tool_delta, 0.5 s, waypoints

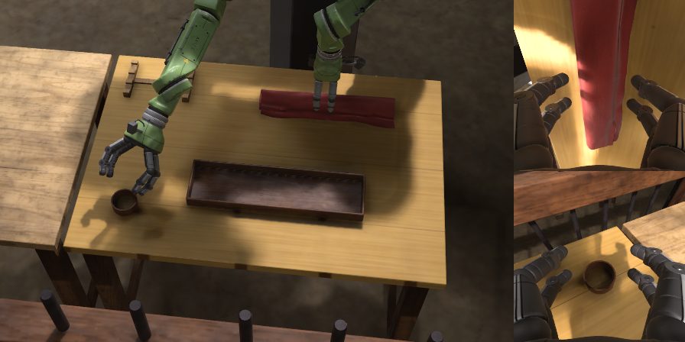R -328 1499 1001, -46 50 -73, -85 0 53, 79, tips 18 -48 146, 18 48 147, -18 47 147, -18 -48 147. L 165 1533 1295, 0 100 0, -13 0 -99, 78, tips 18 47 147, 18 -47 146, -18 -47 147, -18 47 147. Base. Camera 1589, -1 83 56, 100 1 0

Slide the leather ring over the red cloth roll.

R468499542500500500499t500500500i500500500 L500501541500500496501t500500500i500500500m500499499r500501500
